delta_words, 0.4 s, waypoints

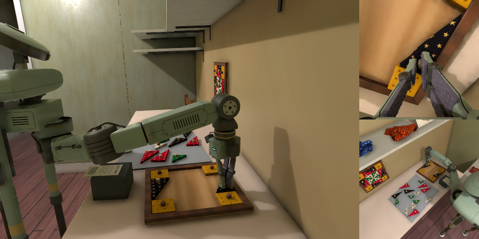R 126 385 680, 0 100 0, 84 0 54, 8. Base. Camera 426, -1 25 97, 100 4 0

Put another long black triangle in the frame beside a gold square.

R right 2 tipaway 0 open 1 B500500500
